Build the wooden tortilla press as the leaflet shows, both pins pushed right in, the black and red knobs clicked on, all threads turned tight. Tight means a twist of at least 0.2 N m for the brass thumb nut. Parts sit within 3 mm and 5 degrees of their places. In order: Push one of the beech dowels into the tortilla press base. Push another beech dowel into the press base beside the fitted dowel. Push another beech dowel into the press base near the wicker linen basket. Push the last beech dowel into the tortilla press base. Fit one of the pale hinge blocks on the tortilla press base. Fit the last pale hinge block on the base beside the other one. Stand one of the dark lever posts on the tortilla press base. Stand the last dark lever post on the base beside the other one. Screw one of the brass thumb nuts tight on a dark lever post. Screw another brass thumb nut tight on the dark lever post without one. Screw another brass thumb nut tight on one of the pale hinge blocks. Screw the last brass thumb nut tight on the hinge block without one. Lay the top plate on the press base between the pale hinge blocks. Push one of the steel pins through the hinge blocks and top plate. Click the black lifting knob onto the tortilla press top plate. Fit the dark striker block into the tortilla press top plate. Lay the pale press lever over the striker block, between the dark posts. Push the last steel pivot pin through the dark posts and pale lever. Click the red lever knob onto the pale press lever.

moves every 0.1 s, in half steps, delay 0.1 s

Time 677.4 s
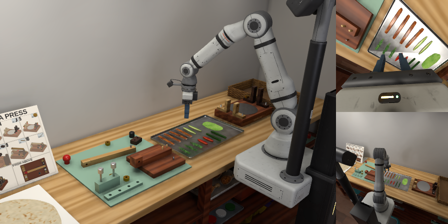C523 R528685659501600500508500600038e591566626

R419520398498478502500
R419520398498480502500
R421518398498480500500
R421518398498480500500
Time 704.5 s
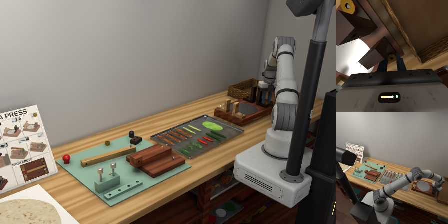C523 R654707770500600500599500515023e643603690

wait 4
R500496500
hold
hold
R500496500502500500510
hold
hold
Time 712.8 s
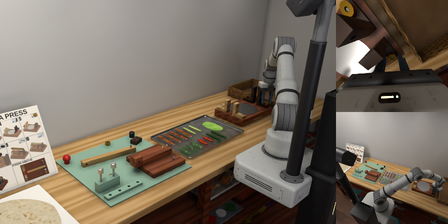C523 R654707770500600500597500524033e643602690

R500500500500384500500
R500500500500382498500
R500500500500384498500
R500500500500384500500
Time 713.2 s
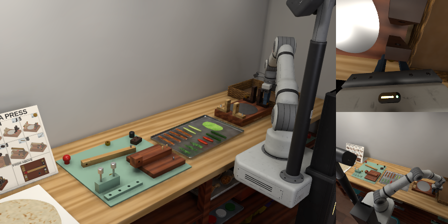C523 R654707770500600500545500589033e643602690

R500500500500384500500
R500500500500384500500
R500498500500384498500
R500498500500384498500
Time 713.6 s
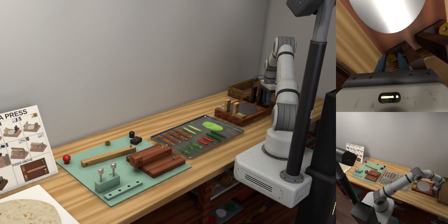C523 R654707770500600501461499592033e643602690

R500500498500382498500
R500500498500382500500
R500500500498384500500
R500500500500384498500
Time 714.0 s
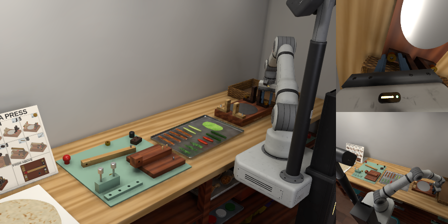C523 R654707770500600501404500528033e643602690

R500500500500384498500
R500498500500384498500
R500500500500392500467
R500500500500432500500
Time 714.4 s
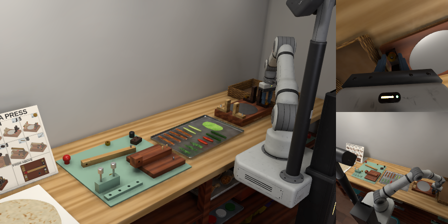C523 R654707770500600500416500445033e643602690

R500500500500476500500
R500498500500496500500
R500498500500508500500
R500500500500548500500
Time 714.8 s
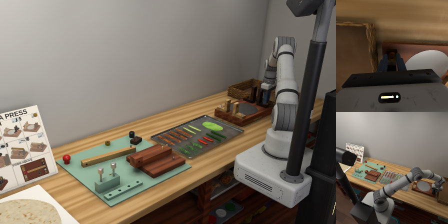C523 R654707770500600500437500423023e643602690

R500500500500590500500
R500500500500610500500
R500500500500614500500
R500500500500614502500
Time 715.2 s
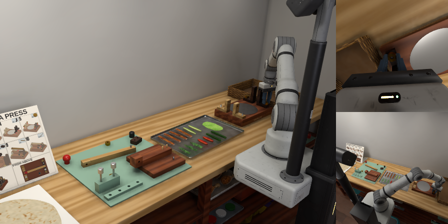C523 R654707770500600500405500468023e643602690

R500500500500614502500
R500500500500614502500
R498500500502614502500
R498500500502614502500
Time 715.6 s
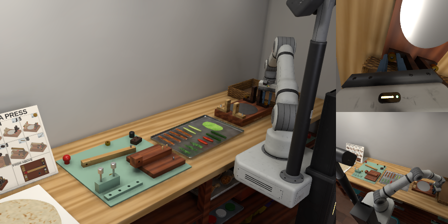C523 R654707770500600500414500550023e643603690

R498500500502614502500
R498500500502614502500
R498498500502616502500
R498498502502616502500
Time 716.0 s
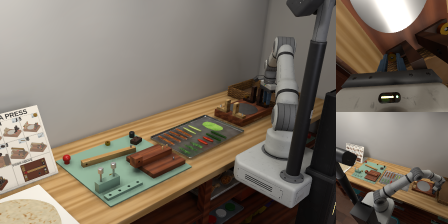C523 R654707770501600500481500598023e643603690

R498498502502614502500
R498500502502614502500
R498500502502608502500
R498500502502570500500
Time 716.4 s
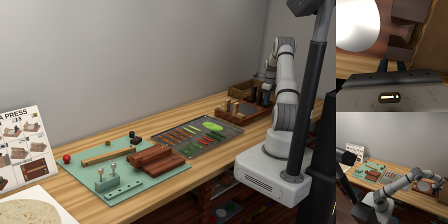C523 R654707770500600500561500579023e643603690

R500500500502528500500
R500498500500508500500
hold
hold
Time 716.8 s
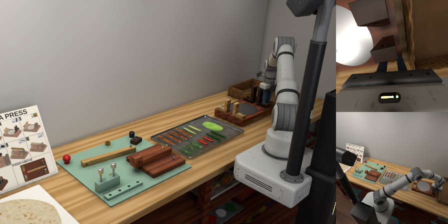C523 R654707770500600500582500558025e643602690

R500498500500528500500
R500498500500548500500
R500500500502536500500
hold
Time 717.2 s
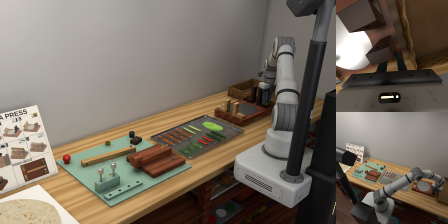C523 R654707770500600500591500542025e643603690

R500500498500502500500
hold
R500500498500504500500
R500500498500526500500
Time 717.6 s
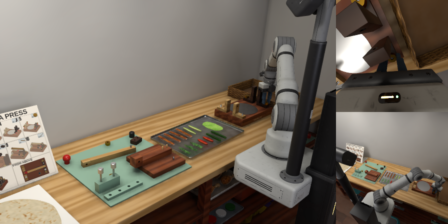C523 R654707770500600501593500537024e643602690

R500500498500544500500
R500500500500532500500
R500500500500512500500
hold
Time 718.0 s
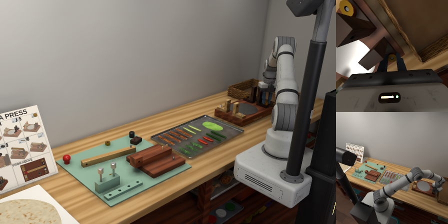C523 R654707770500600501599500516023e643602690

hold
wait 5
R500502500500502500510
hold
hold
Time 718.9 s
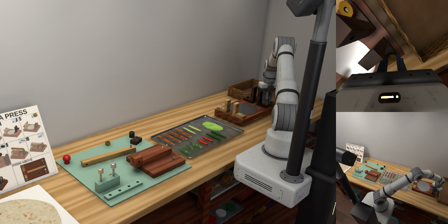C523 R654707770500600501599500515026e643602690

hold
R500498500500476500500
R500498500500434500500
R500498500500406500500
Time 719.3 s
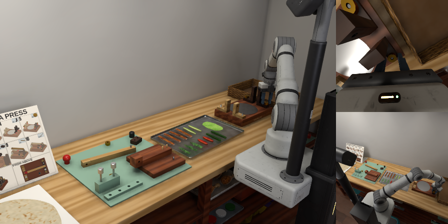C523 R654707770500600500596500528033e643602690

R500500500500398500500
R500500500500420498467
R500500500500460498500
hold
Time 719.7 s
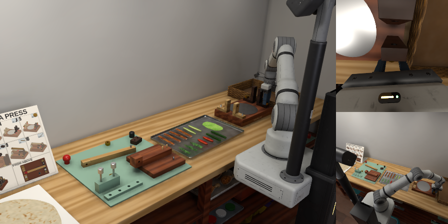C523 R654707770500600501561499580033e643602690

hold
hold
hold
R502500500500514502500
